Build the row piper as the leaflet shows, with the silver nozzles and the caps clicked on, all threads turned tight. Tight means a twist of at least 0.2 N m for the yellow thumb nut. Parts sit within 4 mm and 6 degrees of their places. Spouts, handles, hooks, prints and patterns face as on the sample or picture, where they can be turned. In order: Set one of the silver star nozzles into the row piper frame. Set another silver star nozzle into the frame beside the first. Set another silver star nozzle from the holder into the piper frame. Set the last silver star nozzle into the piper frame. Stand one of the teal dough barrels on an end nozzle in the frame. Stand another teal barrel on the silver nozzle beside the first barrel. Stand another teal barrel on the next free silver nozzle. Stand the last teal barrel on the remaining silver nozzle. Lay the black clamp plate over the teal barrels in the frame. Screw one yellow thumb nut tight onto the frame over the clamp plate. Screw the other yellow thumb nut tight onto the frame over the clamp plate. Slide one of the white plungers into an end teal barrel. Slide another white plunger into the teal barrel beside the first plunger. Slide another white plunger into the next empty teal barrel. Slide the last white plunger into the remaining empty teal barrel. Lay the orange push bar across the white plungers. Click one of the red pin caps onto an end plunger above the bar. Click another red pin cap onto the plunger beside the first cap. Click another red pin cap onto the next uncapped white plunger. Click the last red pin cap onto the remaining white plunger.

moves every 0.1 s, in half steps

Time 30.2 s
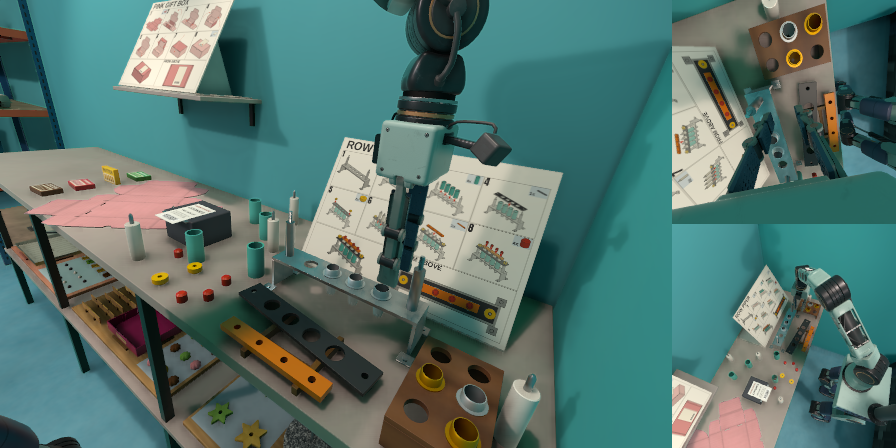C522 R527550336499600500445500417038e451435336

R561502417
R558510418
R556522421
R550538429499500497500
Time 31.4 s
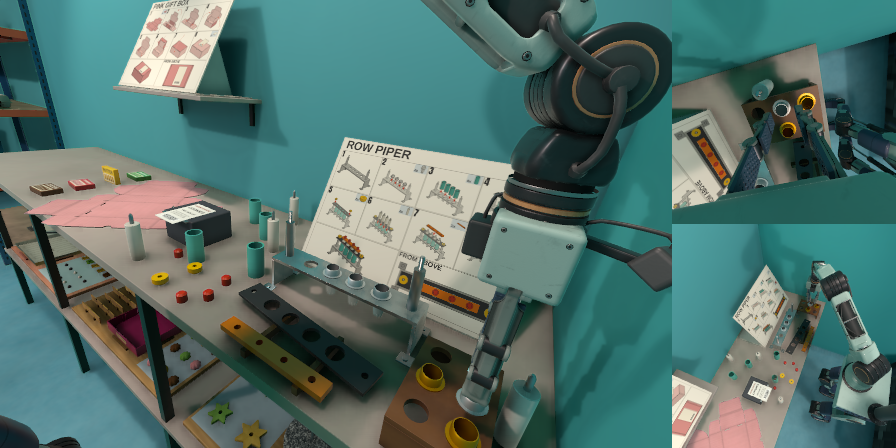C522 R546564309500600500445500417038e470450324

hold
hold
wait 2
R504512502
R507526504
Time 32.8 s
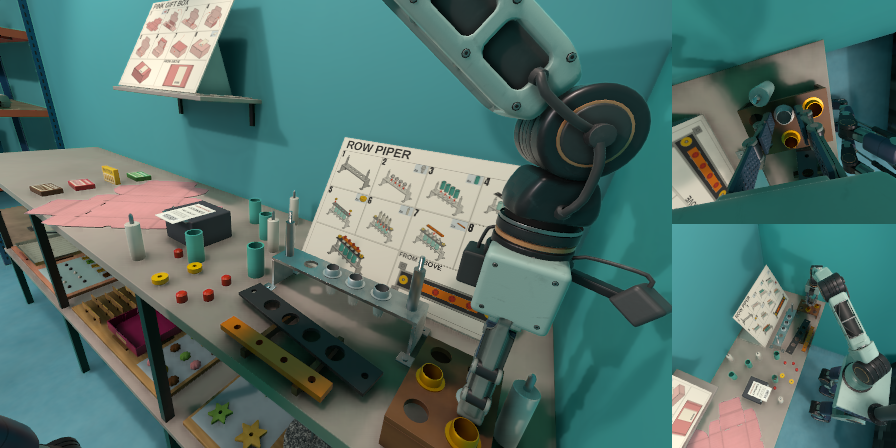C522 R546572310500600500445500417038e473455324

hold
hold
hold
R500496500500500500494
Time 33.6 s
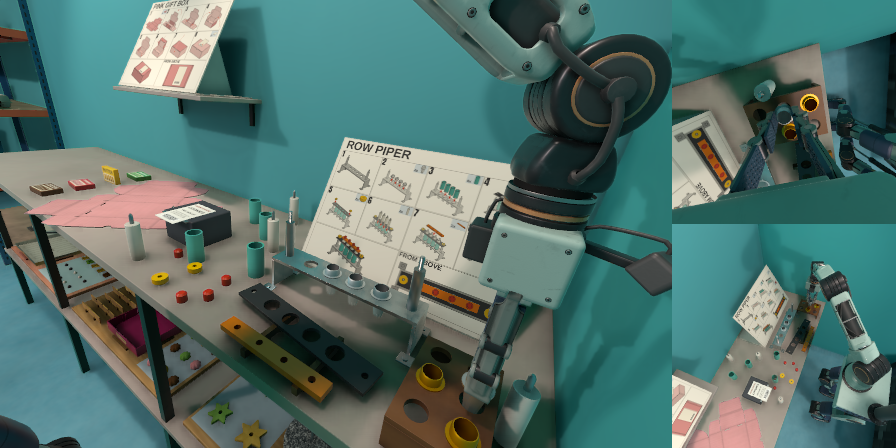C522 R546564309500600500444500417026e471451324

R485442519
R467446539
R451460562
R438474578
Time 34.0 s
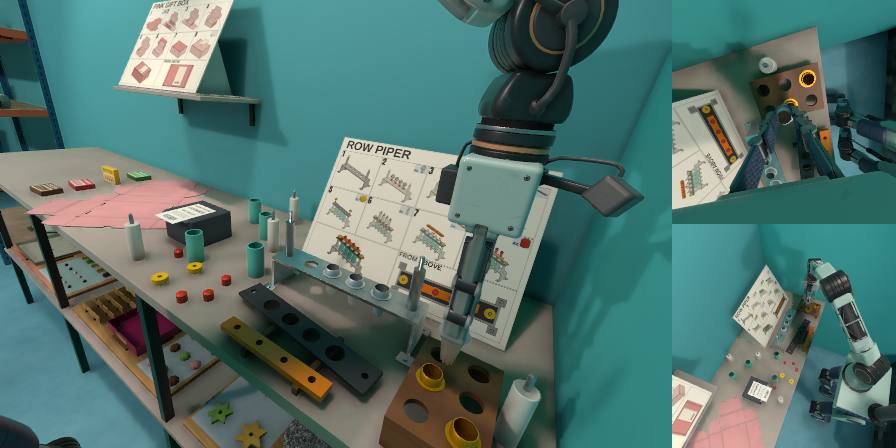C522 R538554320501600500445500417026e463442327

R433488582
R431492586
R432494584e447476539
R432496584
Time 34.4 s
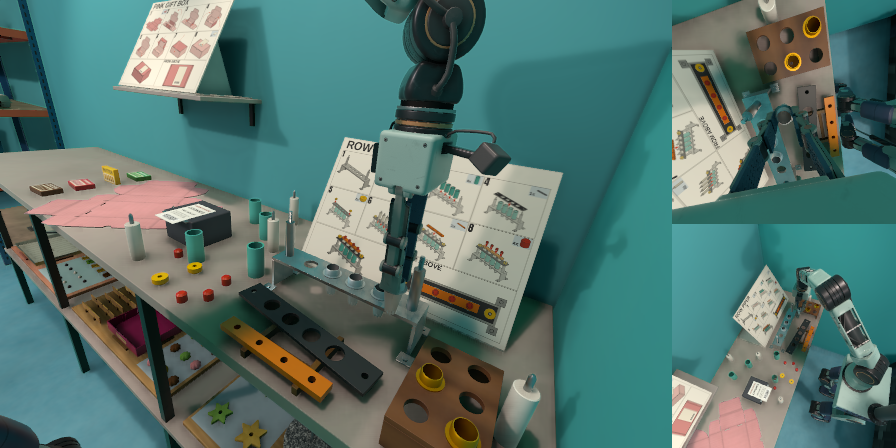C522 R523552338501600500445500417026e450435336

R432496584
R432494584
R432494584
R432496584
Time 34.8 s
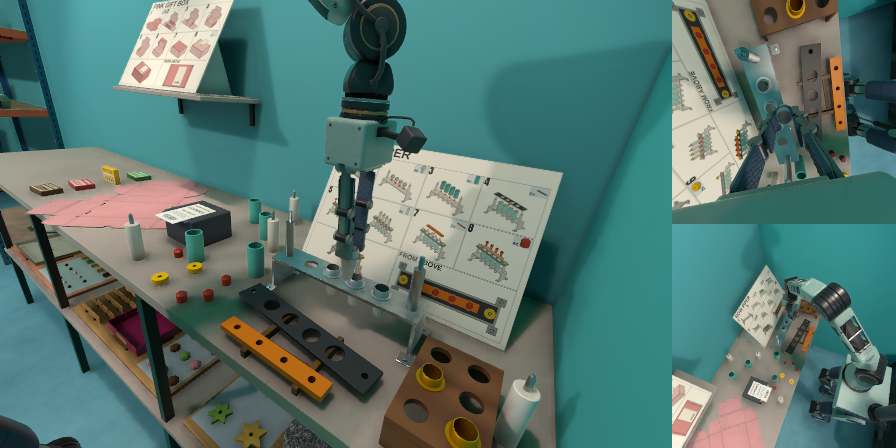C522 R508551357501600499445500417026e439430343

R432498584
R438502578
R450510564
R462520545
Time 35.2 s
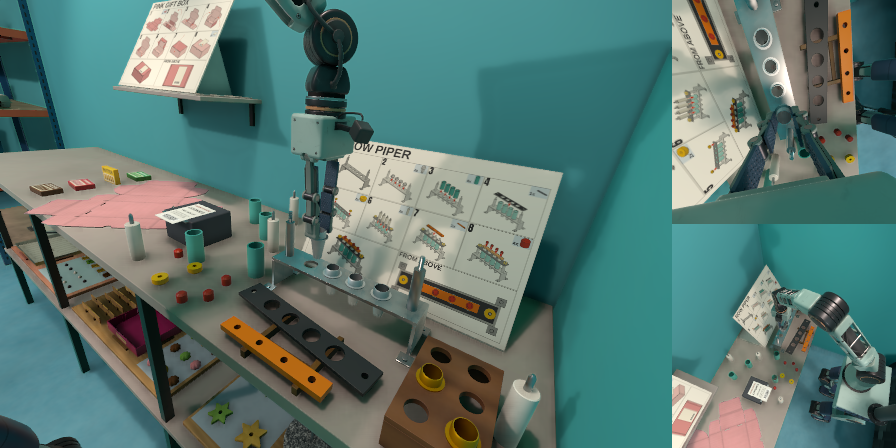C522 R496552372501600499445500417026e430429348

R480522524502502501500
R492518511
R498510504
R500506500
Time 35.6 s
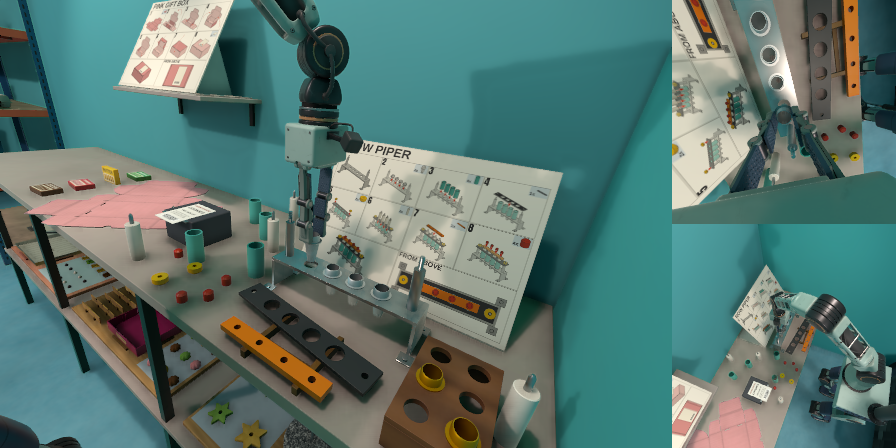C522 R494556375500600500444500417026e429430350

hold
hold
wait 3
R500512500
R498526499
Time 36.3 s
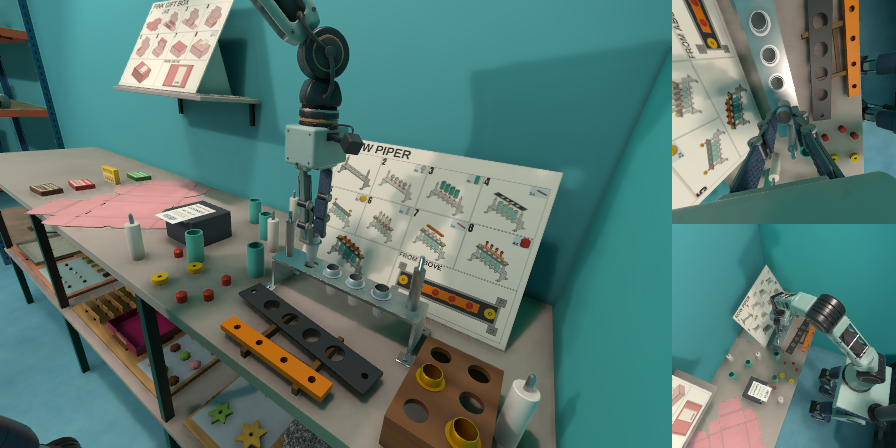C522 R494557374500600500444500417026e430431350

R500534500
R500534500
R500532500
R500530500
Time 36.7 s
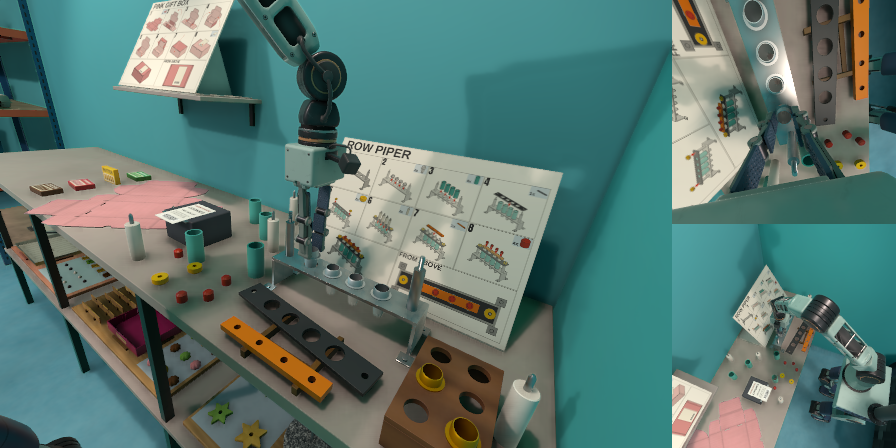C522 R494564374500600500444500417026e433434353

R500522500
R500514500
R500508500
R500504500
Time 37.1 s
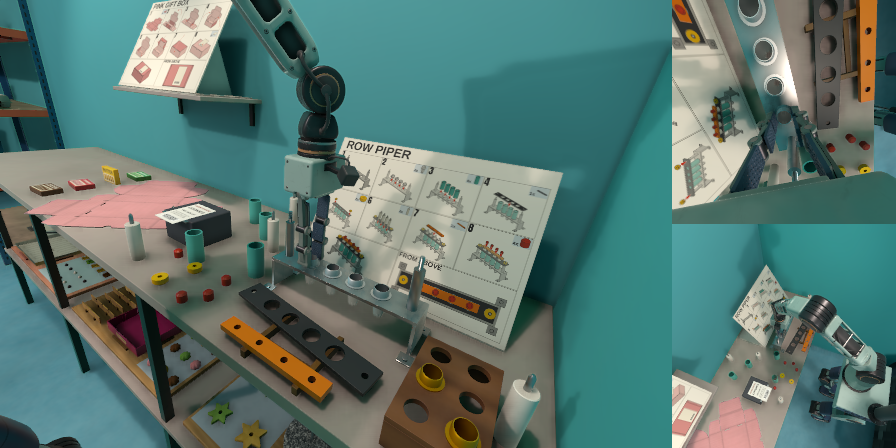C522 R494568374500600500444500417026e434436354

hold
hold
R500500500500500500512
hold
hold
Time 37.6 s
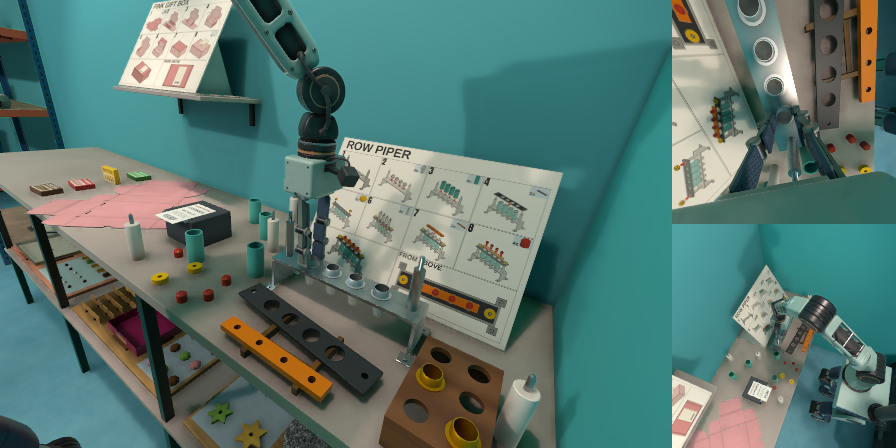C522 R494568374500600500444500417030e434436354

hold
R500490500500500500513
R500472500
R495446502
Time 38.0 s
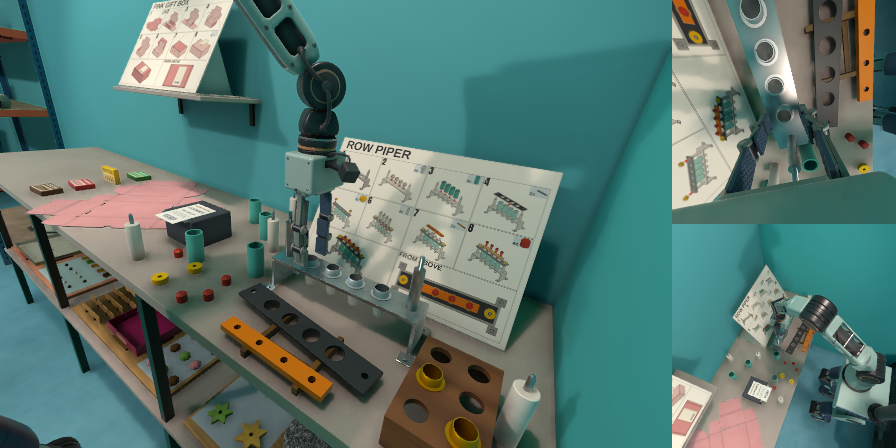C522 R494566374500600500444500417052e433435353

R488420505
R468412512
R446418523
R424440532499498502500
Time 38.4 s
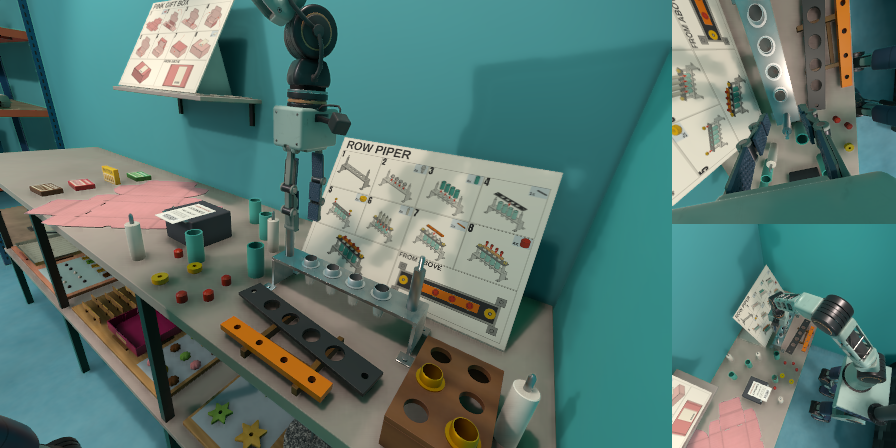C522 R489550377501600500444501417051e423425347

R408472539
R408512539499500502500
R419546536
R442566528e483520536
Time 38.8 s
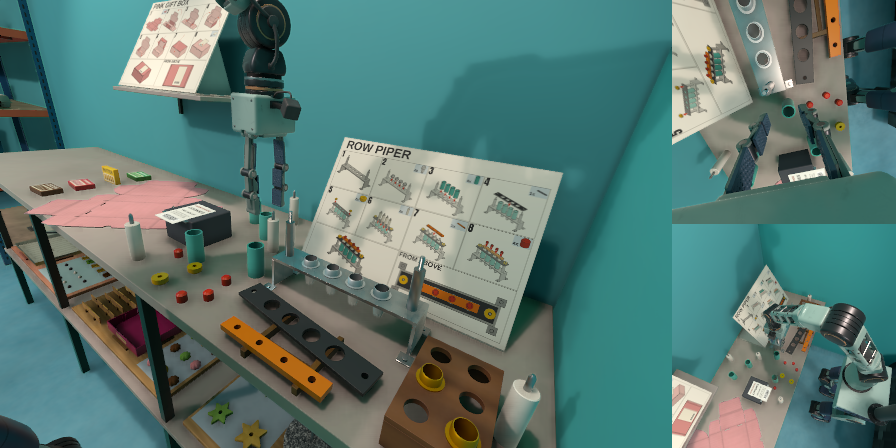C522 R469549385500600500444500417051e413422346

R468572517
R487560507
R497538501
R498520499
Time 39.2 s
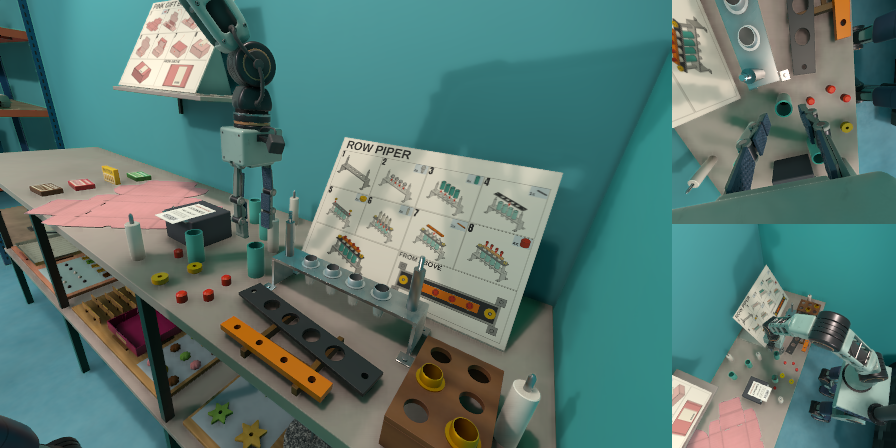C522 R464561388500600499444499417051e413428353

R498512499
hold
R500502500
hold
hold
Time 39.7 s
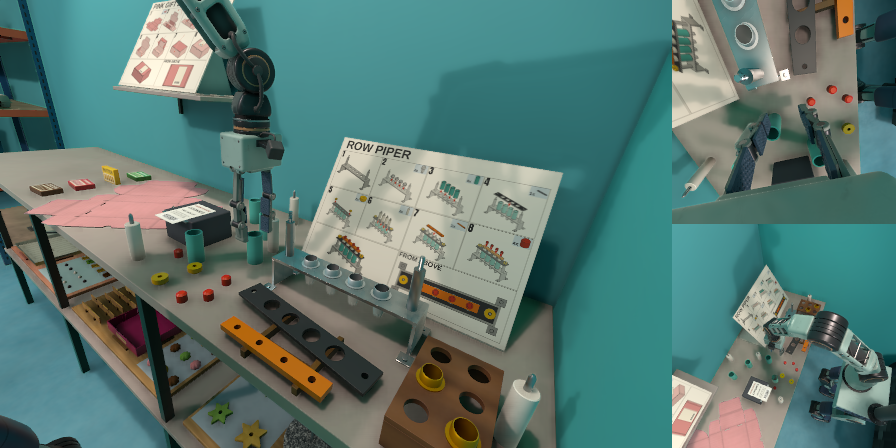C522 R464563388500600500444500417051e414428354

hold
hold
R499500506500506500500
R498500512500514500500
R495500518500522500500
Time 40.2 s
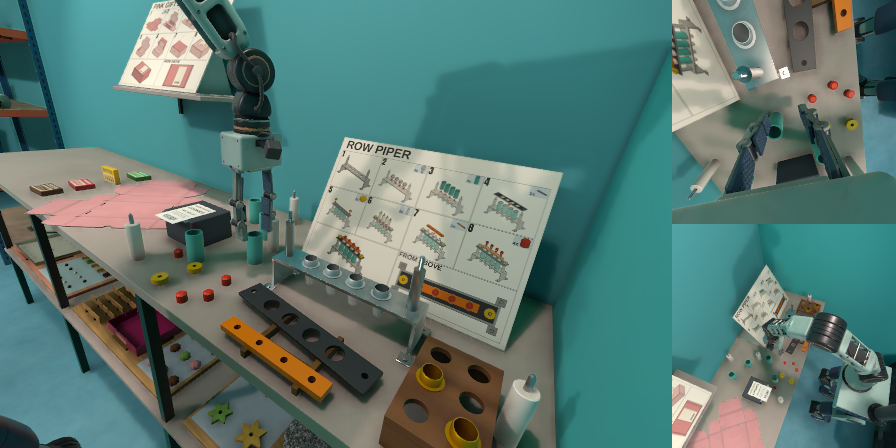C522 R463563389500600500439500421051e413429355

R495500522500528500500
R493500526500534500500
R492502527500536500500
R494502528500536500500
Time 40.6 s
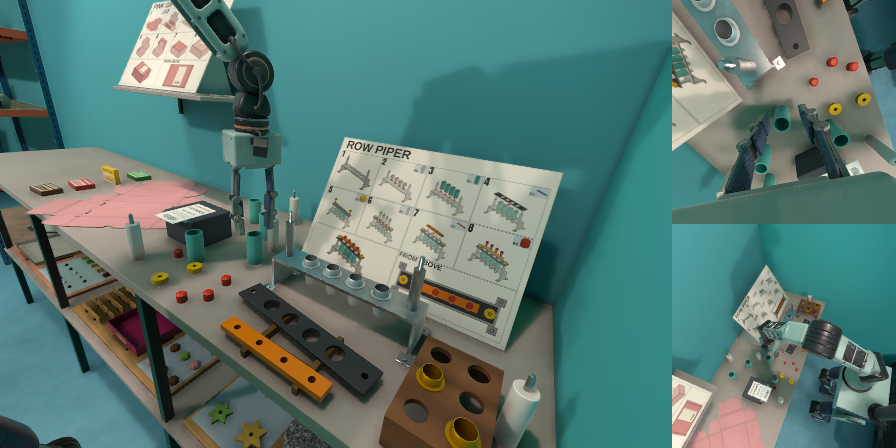C522 R462563395500600500420500439051e410431359

R492506527500536500500
R493510526500536500500
R494512524500536500500
R495516518502532501500
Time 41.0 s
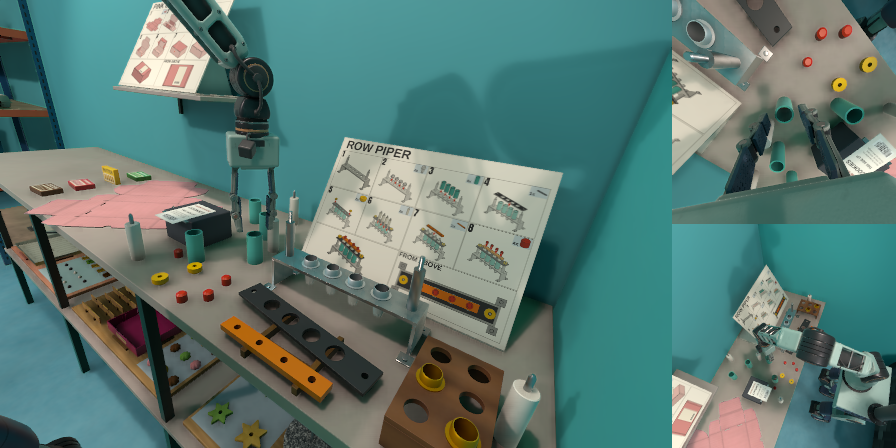C522 R461565401500600499407500463051e407435364

R497522510503526499500
R501532503501514498500
R500538500
R500532500
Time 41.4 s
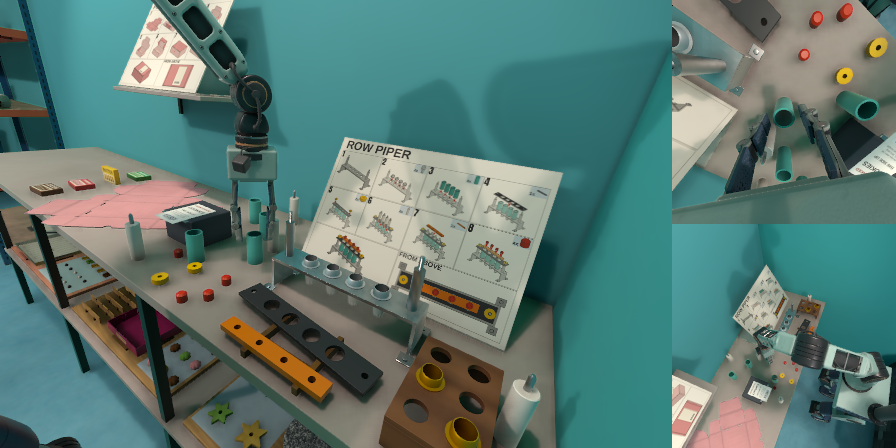C522 R460572401500600500404500472051e407440367

R500520500
R500510500
R500506500
hold
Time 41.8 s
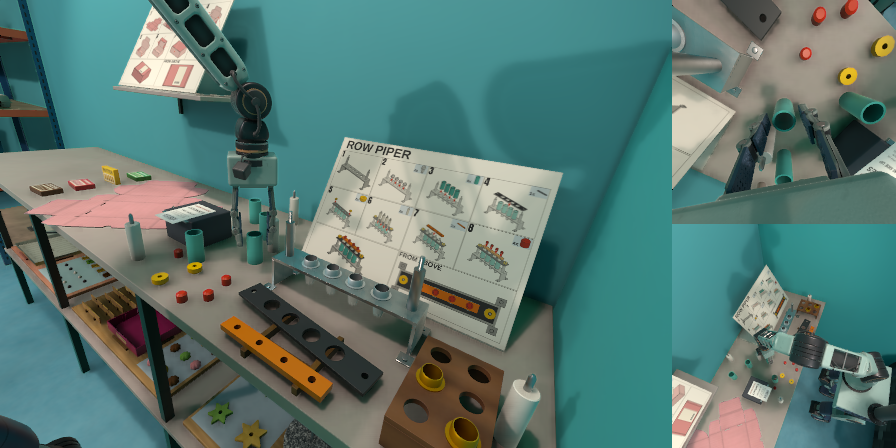C522 R460575401500600500404500472051e408441368

hold
R500500500500500500480
hold
hold
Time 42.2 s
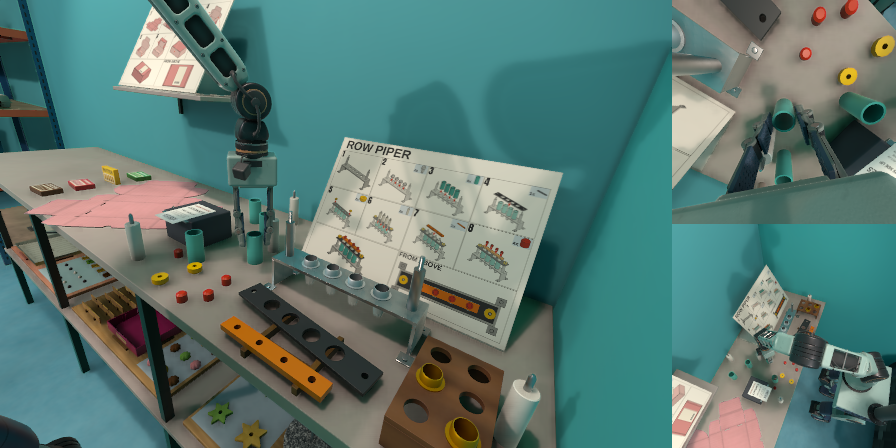C522 R460575401500600500404500472035e408441368

hold
R500496500
R500480500500498500500
R501458498500494500496
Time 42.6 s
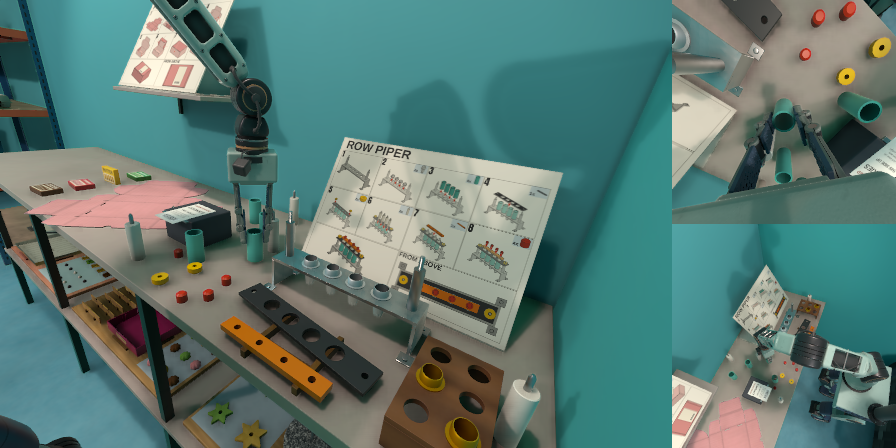C522 R460573401500600500404500471034e408440368

R504432497500488500500
R506412494499486502500
R515400490499484502500
R523396483500482500500
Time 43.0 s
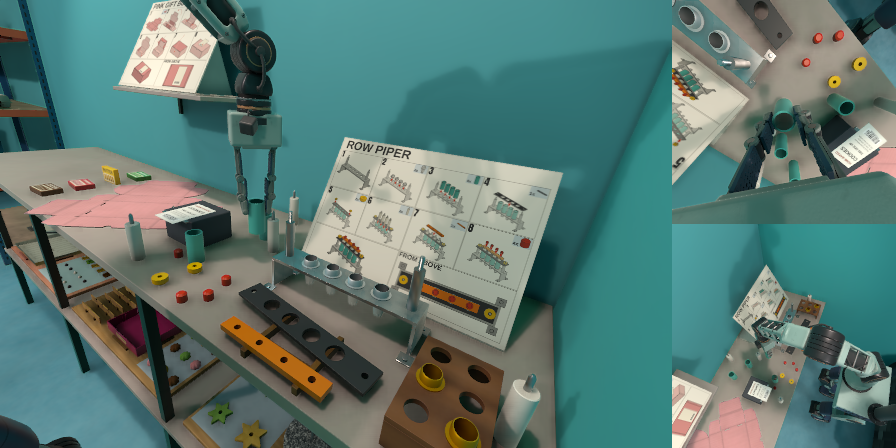C522 R463552399500600501408500460034e406431359

R534402475500482500500
R546412466498482499500
R560428455497482501500
R571444448499482502500
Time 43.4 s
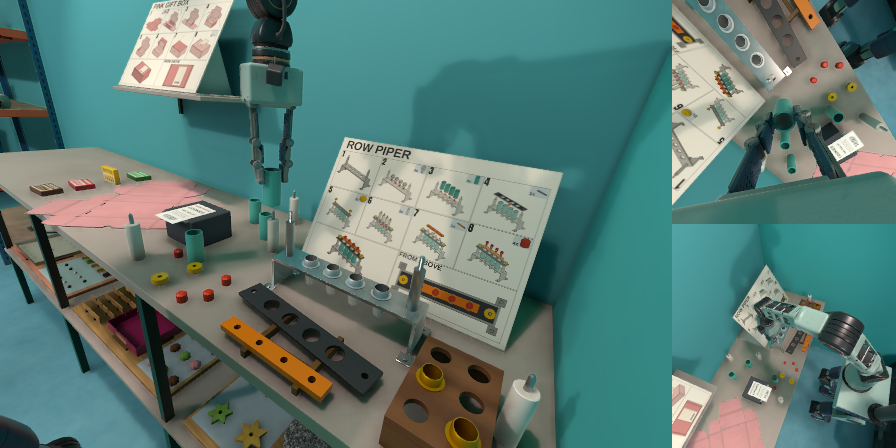C522 R474534391500600500415500448034e408423348

R581466442500482500500
R588484438500482500500
R589498437498482499500
R589504437499482497500
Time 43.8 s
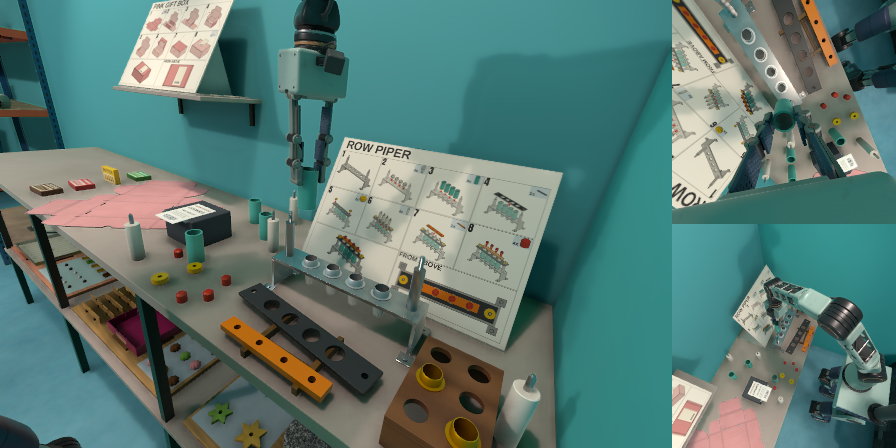C522 R493531377499600500423499436034e419423345

R586506437501484498500e552518501
R587508436501484498500
R589518437498482499500
R585528439498482499500
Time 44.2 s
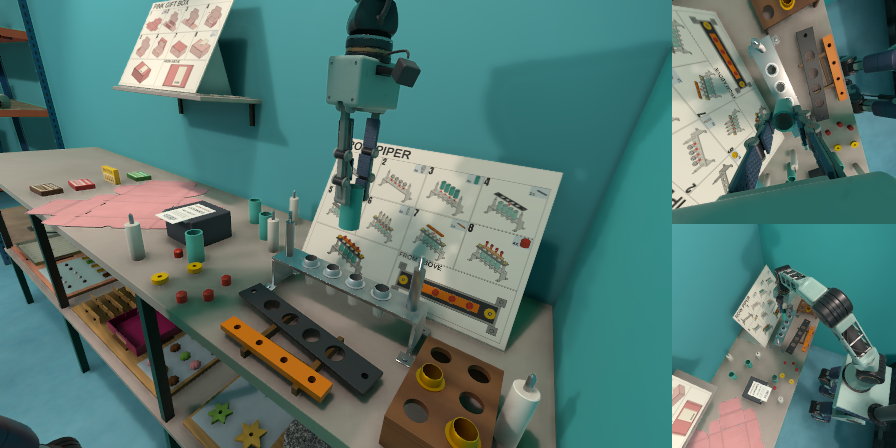C522 R512534363499600500432499427034e432428345

R577546446501482498500
R567560452501482498500
R546566466499486497500
R526562482499488497500
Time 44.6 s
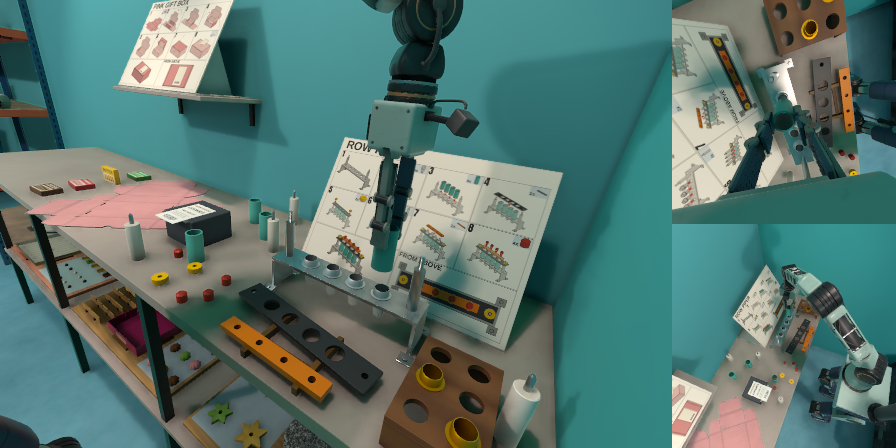C522 R524547354499600500441499419034e446436344

R510544494499492497500
R504528497501496498500
R500516500500498500500
R500508500500498500500
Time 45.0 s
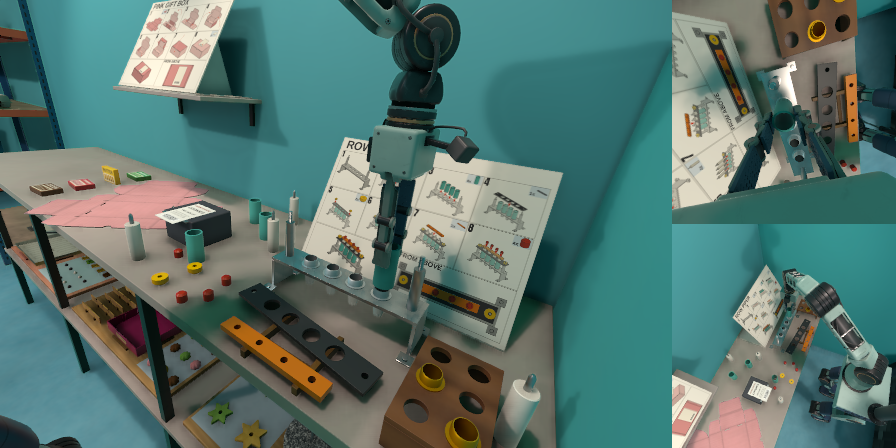C522 R525553354500600500444500417034e449439345

hold
hold
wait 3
R499502502
R499508502
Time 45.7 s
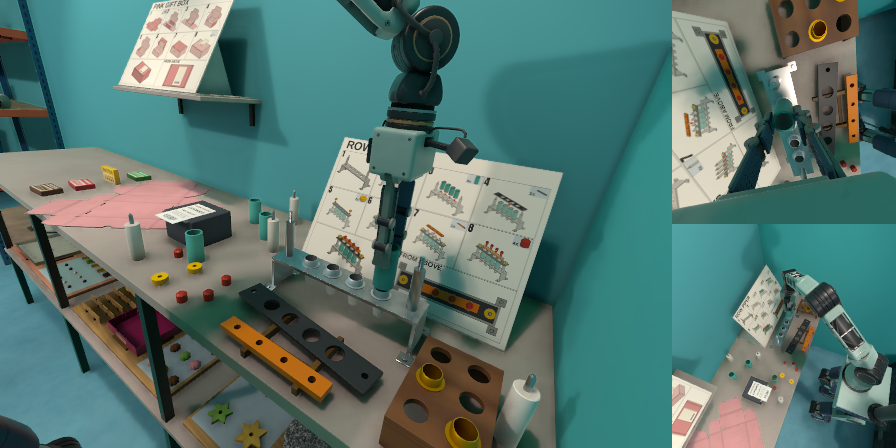C522 R525553354500600500444500417034e449439345

R499512502
R500512500
R498510499
R500510500
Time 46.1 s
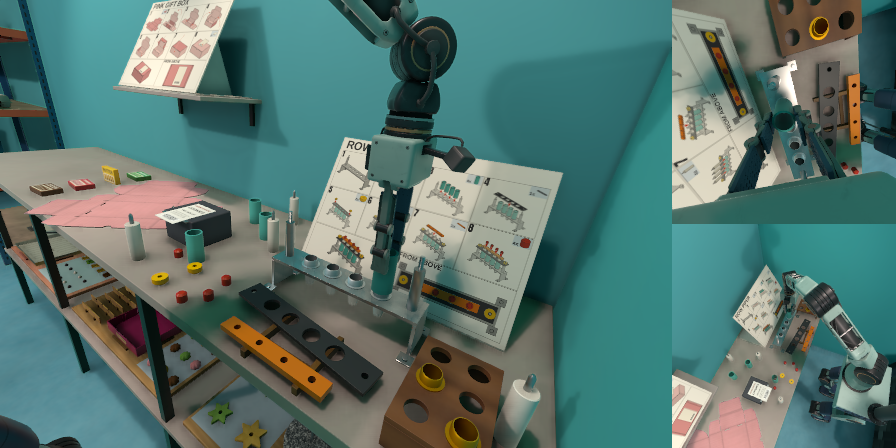C522 R525556354500600500444500417034e450440345

R500510500
R500510500
R500508500
R500508500
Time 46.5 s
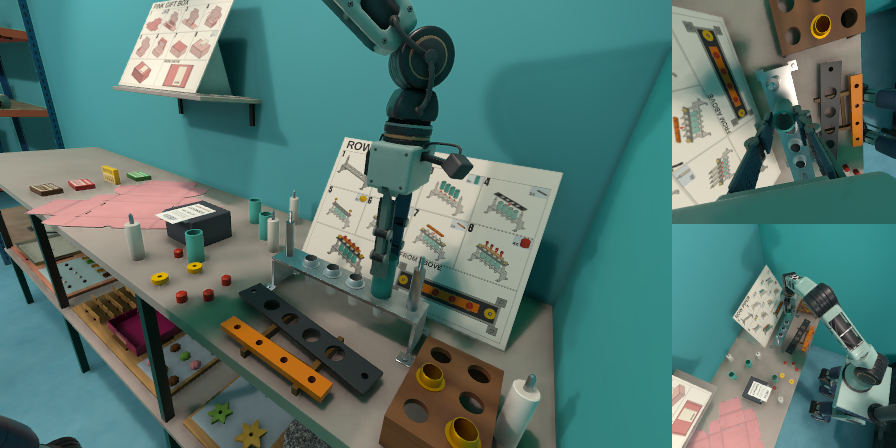C522 R525558354500600500444500417034e450441345

R500510500
R500508500
R500500500
hold
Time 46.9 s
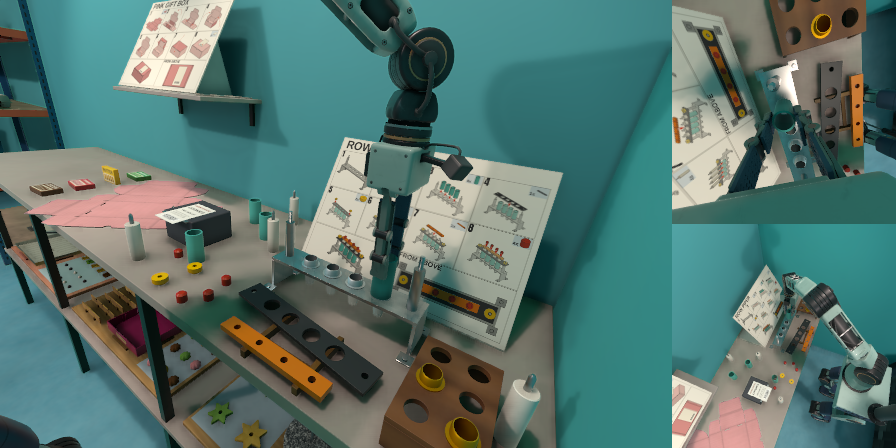C522 R525558354500600500444500417034e451441346

hold
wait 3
R501500498500500500513
hold
hold
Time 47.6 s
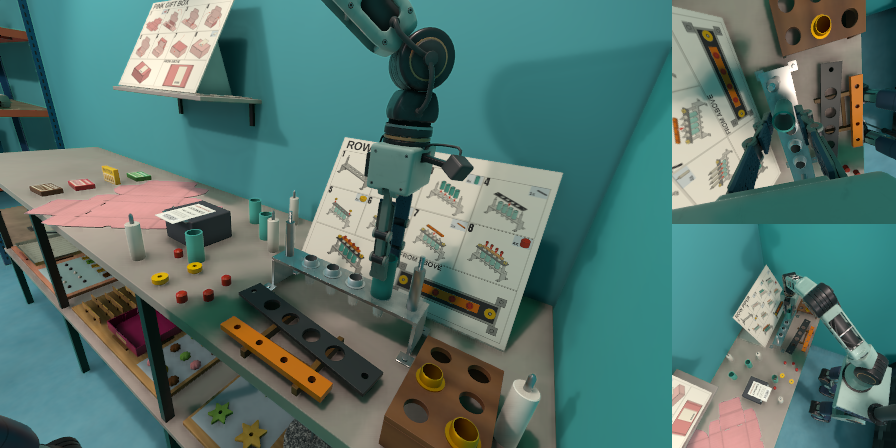C522 R525558354500600500444500417044e451441345

hold
R498496499
R498478499
R499458502500500500505
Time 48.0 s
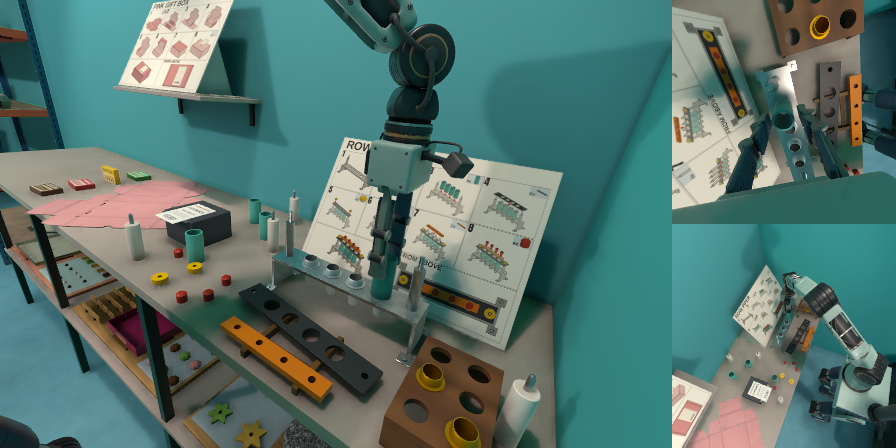C522 R525556354500600500444500417047e450440345

R493444510
R480442524
R460454549
R441472571
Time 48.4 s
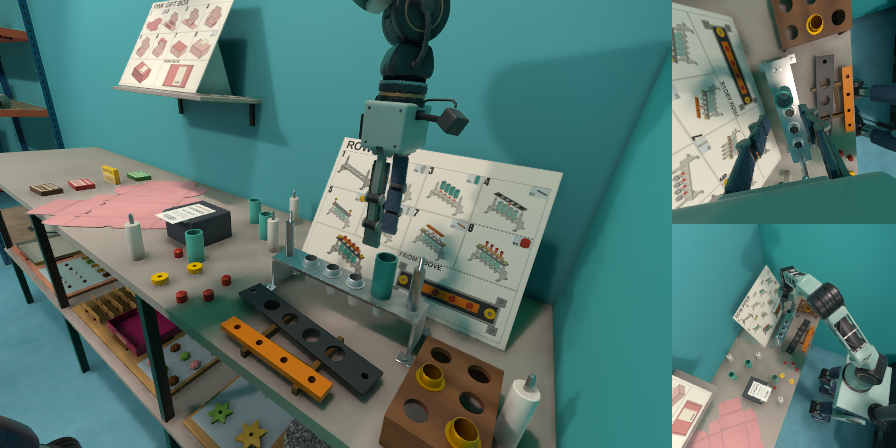C522 R522545357500600500444500417052e443435345

R431490581
R429500585
R429508585
R430510583
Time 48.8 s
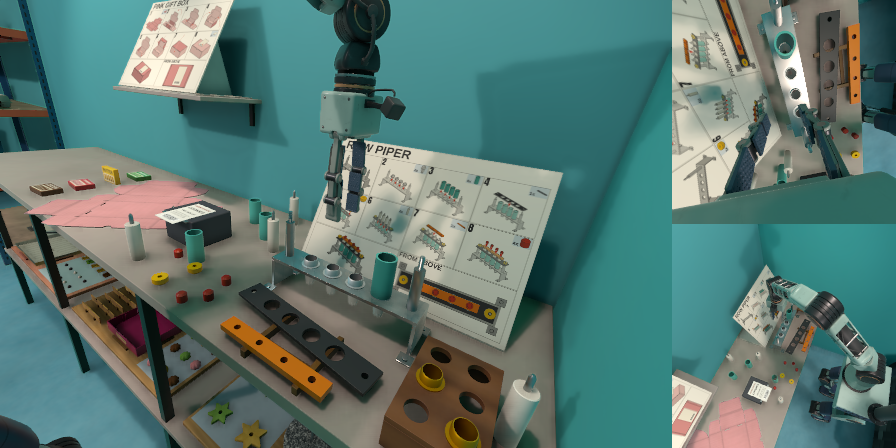C522 R507543375500600500444500417052e432432350

R429510585
R432510584
R432510584
R428510586502500501500
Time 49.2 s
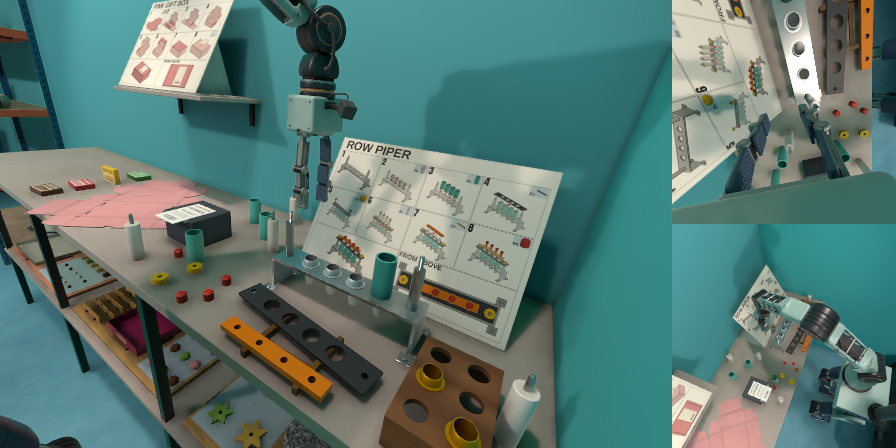C522 R492546394500600499444500417052e424433356

R429510585
R430512583e461520534
R430514583
R430520583
